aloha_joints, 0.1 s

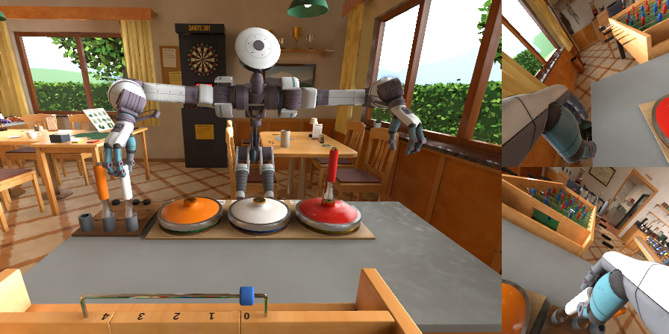R joints 136 73 -111 103 -114 56 -132, 763 -478 246, 0 0 -100, 99 -16 0, 23, tips 21 35 152, 30 78 154, 6 79 154. L joints 112 93 -78 116 66 -68 47, 623 571 302, -1 1 -100, -94 -34 1, 50, tips 22 -23 153, 30 -93 154, 6 -93 154. Torso joints 404. Base. Camera 1563 -43 505, -96 1 -29, 1 100 1
[1.956, 1.622, -1.353, 2.026, 1.152, -1.190, 0.827, 0.42, 0.022, -0.023, 0.153, 0.030, -0.093, 0.154, 0.006, -0.093, 0.154, 2.371, 1.282, -1.944, 1.806, -1.984, 0.973, -2.302, 0.19, 0.021, 0.035, 0.152, 0.030, 0.078, 0.154, 0.006, 0.079, 0.154, 0.404, 0.000, 0.000, 0.000]

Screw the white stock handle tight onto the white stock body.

[1.957, 1.624, -1.353, 2.027, 1.152, -1.189, 0.827, 0.42, 0.022, -0.023, 0.153, 0.030, -0.094, 0.154, 0.006, -0.094, 0.154, 2.385, 1.290, -1.930, 1.807, -1.957, 0.976, -2.357, 0.07, 0.023, 0.053, 0.147, 0.029, 0.066, 0.151, 0.006, 0.073, 0.153, 0.404, 0.000, 0.000, 0.000]
